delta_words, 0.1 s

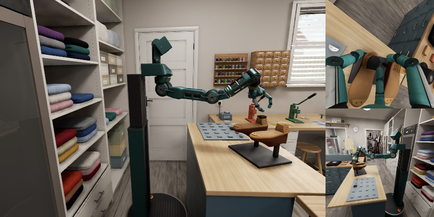R 652 235 1060, 49 86 -12, 3 -15 -99, 53, tips 0 -52 152, 24 14 152, -20 12 153. Base. Camera 1433, 0 21 98, 100 2 0

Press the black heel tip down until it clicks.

R left 1 tipaway 0 close 1t500500500i501500500m499501500 B500500500
